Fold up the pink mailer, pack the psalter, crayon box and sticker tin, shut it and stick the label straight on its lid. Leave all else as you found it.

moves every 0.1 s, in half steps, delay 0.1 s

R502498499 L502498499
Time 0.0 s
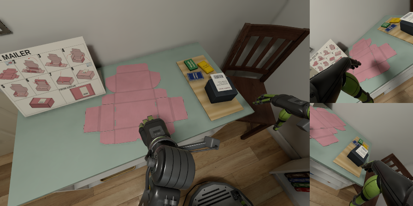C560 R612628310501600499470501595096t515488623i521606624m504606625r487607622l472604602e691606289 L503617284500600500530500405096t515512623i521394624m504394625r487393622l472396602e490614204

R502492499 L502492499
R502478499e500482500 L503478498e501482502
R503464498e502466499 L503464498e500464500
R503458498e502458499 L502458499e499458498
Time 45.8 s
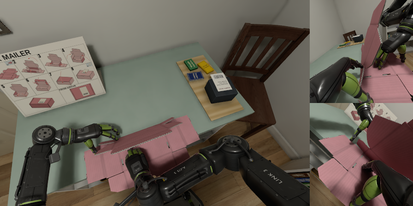C560 R480665264498600503449496586096t515488623i521606624m504607625r487607622l472604602e565618272 L447655289547585477429521433096t515512623i523408628m504394625r487393622l472396602e425613215

Rm500495501 L500496500464468486500i498494498
L500494504465468488500i498496499
L502494503466468485500i498497499e494498494
L504496502466468485500i500494499
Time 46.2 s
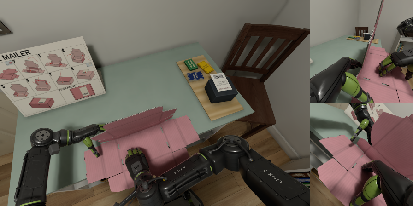C560 R480665264498600503449496586096t515488623i521606624m504607625r487607622l472604602e565618272 L448654289563572469450507414096t515512623i521402626m504394625r487393622l472396602e425613214

L503496505466468485500i500496499
Rm501495502 L503496505466468485500i501495499
L503496505464468486500
L501496506464468486500
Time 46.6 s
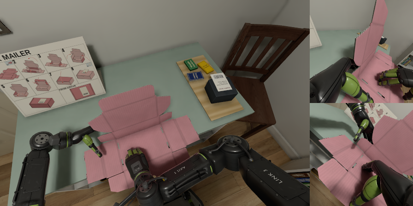C560 R480665264498600503449496586096t515488623i521606624m504607625r487607622l472604602e565618272 L448653290578555470472488405096t515512623i521396625m504394625r487393622l472396602e424614211

R503504498m501494501 L501496509466468485500i500499500
R503502498 L493498504470470488500
R503492498 L462498490484476500500
R505480497496500498500 L430498476497482511500
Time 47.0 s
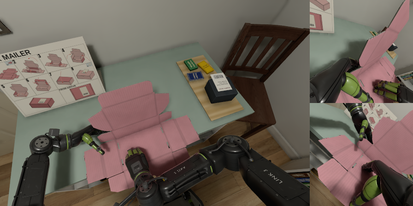C560 R480664264498600503449497586096t515488623i521606624m504606625r487607622l472604602e565618273 L447653292589541478492467406096t515512623i521395625m504394625r487393622l472396602e422615207

R502470496m500498501 L417498469503484517500
R501468497m499503499 L418494467503486517500
R502470499m499505499 L424480468505486516500
R504474500 L435470471505488516500e467474459
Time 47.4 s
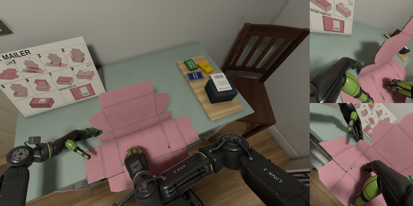C560 R480659264499600502449498586096t515488623i521606624m504603626r487607622l472604602e564617274 L428652285585551489507468406096t515512623i521396625m504394625r487393622l472396602e415611197

R504484500 L462478483
hold
L504498500500500500500
hold
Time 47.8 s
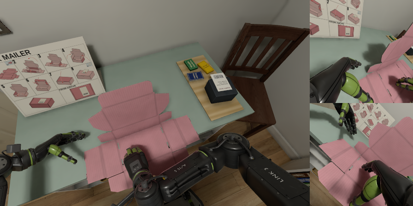C560 R481656264499600501449498586096t515488623i521606624m504606625r487607622l472604602e564616274 L421649283583556493513470405096t515512623i521396625m504394625r487393622l472396602e413609194

hold
hold
hold
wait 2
R510492510500484493500 L520502475507498519500t500499500i500501500m500501500r500504500l500502501
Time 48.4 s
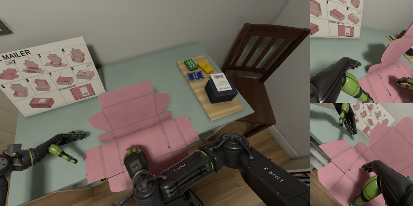C560 R481656264499600501449498586096t515488623i521606624m504606625r487607622l472604602e564616274 L421649283582556493513470405096t515512623i521396625m504394625r487393622l472396602e413609194

R519488521498468485500 L539508447510496538500t500492502i500504501m500503500r500507500l500505503
R522484526499462482500e525456539 L552508435514496545500t500495501i500504500m500506500r500505500l500503502
R522484526498460480500 L559506438514496545500t500492501i500501499m500506500r500505500l500504502
R522484529498460480500 L565506441514498545500i500498499m500506500r500505500
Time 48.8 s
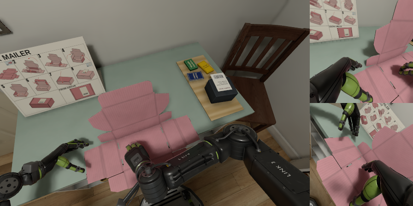C560 R485654269512599502428507569096t515488623i521606624m504606625r487607622l472604602e569608281 L429652271561580502523485404089t515506624i521404627m504399625r488400622l472400605e408605171

R518486531497460483500 L568504446515498542500t500495500i500498498m500506500r500505500l500503501
R515488530497462483500 L569502451514498540500t500496500i500503498m500506500r500505500l500505502
R513488527499464482500 L568500454514498540500t500496500m500506500r500505500e525526455
R513488527499464482500 L568502454515496542500t500496500i500491498m500506501r500505500l500506503e545556453
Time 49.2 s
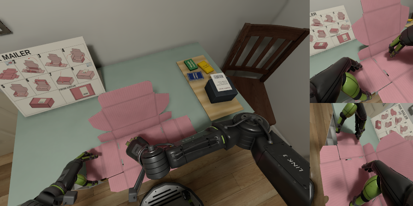C560 R489651276524597506413519545096t515488623i521606624m504606625r487607622l472604602e572600286 L444654260533594511525503403077t515500625i521408626m504406625r488406622l472405607e409603159

R512492528499462482500 L569504451518494543500t500496500m500505501r500505500e561568453
R511494531499460482500 L571508452523494540500t500496500m500505500r500505500l500505502e588580440
R508498530499460482500 L573514458533490529500t500496500m500504500r500504500e637590409
R507500528499460482500 L568520462540488521500t500496500m500505500r500505500l500505500e684578386
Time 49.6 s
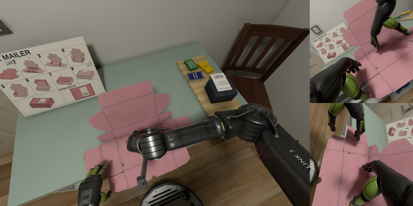C560 R491650283535593513407532518096t515488623i521606624m504606625r487607622l472604602e571593289 L459656251506595530526528408075t515495625i521398625m504412625r488412622l472411609e430620144

R504500523497462483500 L560528468539488519500t500496500m500504500e699544393
R501500522498466485500 L556532472536488518500t500499500m500501500r500497500l500499500e702514415
R499500514498478489500 L542524480524494514500t500490499i500505501m500502499r500496500l500495500e625498453
R501500506500492496500 L520512491t500498500i500506500m500501500r500501500l500501500e511496491
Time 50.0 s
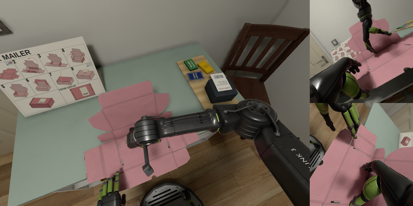C560 R492651288541589521410543495096t515488623i521606624m504606625r487607622l472604602e568589290 L470661245493584553527553420068t515491624i521400626m504416625r488412622l472411609e466625126

L504504500i500508499e443498513
Ll500503500e424496521
L500500500i501507499e423494526
L503498501502500499500t500494500i500501501m500501500e423492531
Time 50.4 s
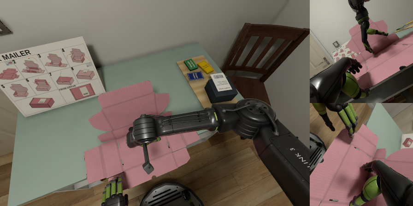C560 R491651289541589521410543494096t515488623i521606624m504606625r487607622l472604602e568589290 L470662245492584553526553420062t515490625i521409625m504417625r488415622l472414609e452624129

R506506503500498500500 L510510501508496502500t501484498i500505501m500505499r500502500l500501500e458502527
R509520511501494497500 L522530506522494510500t500499500i500504500m500502500l500502500e512518516
R511528515501492497500 L535540512530492512500t500501500i500499500m500501500r500502500e541532518
R508532509 L527526531524496509500t499508500i500506499e543536526
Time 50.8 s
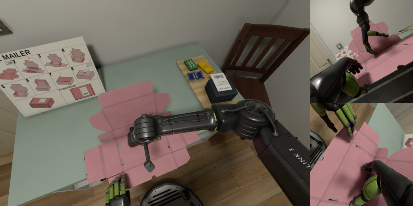C560 R492655291541588523411544491096t515488623i521606624m504606625r487607622l472604602e568591290 L474667247486575564526565429052t515484624i521413626m504419625r488417622l472416609e451627134

R505536504500498500500 L508508549512500505500t500504500m500499500e531532533
R500526500 L496502537504500502500e512518525
L498498513500500500500
R505514501i501504499 L498474504490500494500
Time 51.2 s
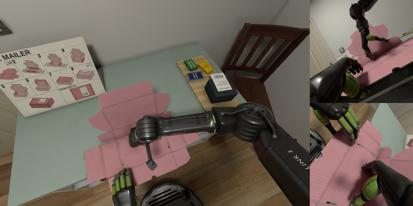C560 R492658291539589523410542490096t515488623i520602625m504606625r487607622l472604602e568593289 L475668254484571568525570433055t515488624i521419625m504419625r488418622l472416609e455631139

Ri501505498 L494448506480502489500r500504500l500504500e491494492
Ri501506498m501501500 L492444514474506483500t500492500i500503500m500502500r500506500l500506500e462496515
Ri501507498 L491456521472508479500t500481498i500508499m500504499r500506500e432500546
Ri501508497 L491462528467508475500t501475497i500511499m500506499e413498574
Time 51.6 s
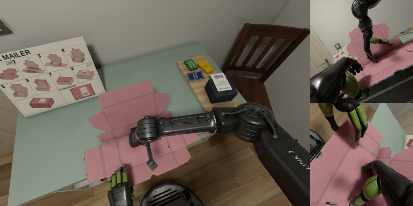C560 R492658291539589523410542490096t515488623i520603625m504606625r487607622l472604602e569593289 L474659256495583555530554421051t514487624i521422625m504420625r488423622l472421609e448631143

Rm501501500 L487466538464508470500t503470493i500513498m500507498e410494596
Ri502508497 L482468548466508466500t501504501i500496501m500500501r500498500l500498500
Ri503508497 L476472558473506462500t502510501
Ri503509497 L474484566480504461500t502514502
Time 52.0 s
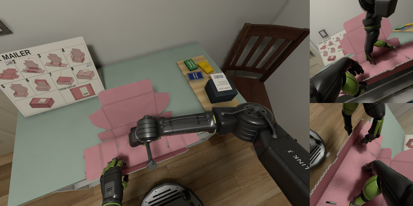C560 R492658291539589523410542490096t515488623i520603625m503606625r487607622l472604602e569593289 L470653265519592533536525410046t512485624i521425625m504423625r488423622l472420609e431629162

L470504571477502460500t504504500
Ri504509496 L471516565477498465500t505496500
L478518545482494478500t504491500
R507514496498504492500i504509497m501500500 L489516525491494492500t503488500
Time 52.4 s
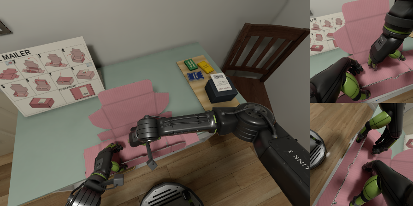C560 R492658291539589523410542490096t515488623i520605624m504607625r487607622l472604602e569593289 L465655276541589519540502408058t515495624i521422625m504422625r488422622l472420609e426626176

R508512493495516491500i504509497 Lt503487500
R507512489495526491500i504508497m501500500 Lt502486500
R506514487495530491500i504508497 Lt502486500
R506514487493530492500 Lt502486500
